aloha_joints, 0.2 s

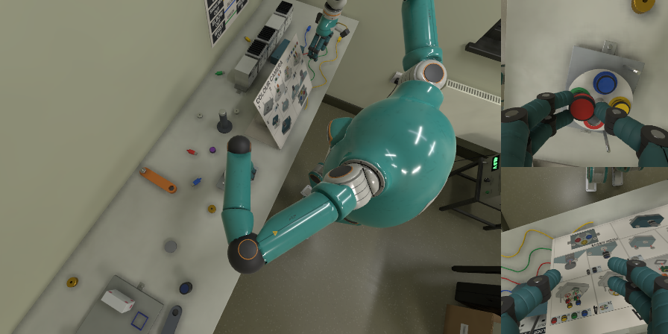R joints 115 75 -75 111 115 -96 -27, 409 -202 309, -1 0 -100, 0 100 0, 50, tips 0 -34 146, 12 33 147, -12 33 147. L joints 50 93 -39 128 -88 83 74, 348 337 122, 0 0 -100, 91 41 -1, 20, tips 0 18 145, 12 -20 147, -12 -19 146. Torso joints 464. Base. Camera 123 568 969, 24 -30 -92, -76 -65 2
[0.876, 1.622, -0.684, 2.239, -1.542, 1.455, 1.299, 0.16, 0.000, 0.018, 0.145, 0.012, -0.020, 0.147, -0.012, -0.019, 0.146, 2.007, 1.302, -1.309, 1.940, 2.002, -1.680, -0.463, 0.40, 0.000, -0.034, 0.146, 0.012, 0.033, 0.147, -0.012, 0.033, 0.147, 0.464, 0.000, 0.000, 0.000]

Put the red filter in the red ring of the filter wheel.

[0.871, 1.629, -0.682, 2.243, -1.540, 1.448, 1.296, 0.04, 0.000, 0.011, 0.142, 0.012, -0.012, 0.145, -0.012, -0.014, 0.144, 2.009, 1.302, -1.308, 1.945, 2.003, -1.680, -0.457, 0.40, 0.000, -0.034, 0.146, 0.012, 0.033, 0.147, -0.012, 0.033, 0.147, 0.464, 0.024, -0.024, 0.000]
